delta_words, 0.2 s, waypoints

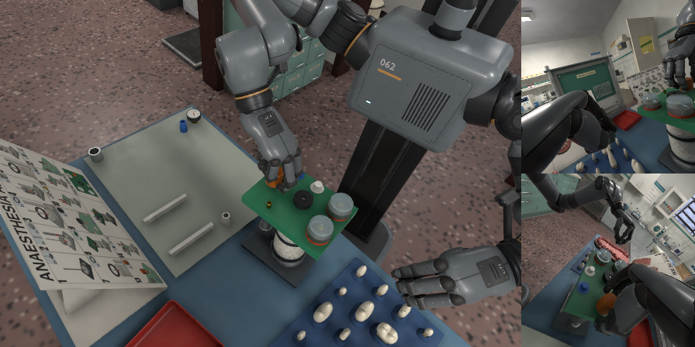R 63 484 402, -1 100 0, 60 1 -80, 44, tips 17 16 124, 26 77 125, 6 77 124, -13 40 67. L 261 487 202, -55 82 15, 77 44 46, 0, tips 15 -38 123, 24 -49 124, 6 -50 124, -13 -51 121. Base. Camera 723, 6 77 63, 100 -7 0

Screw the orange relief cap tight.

R up 2 near 2 ccw 34 tipright 1 close 14t499507500i499490500m500492500r500500500 L near 1 tipaway 0t500497500i500498500m500500499r499499500 B500500500
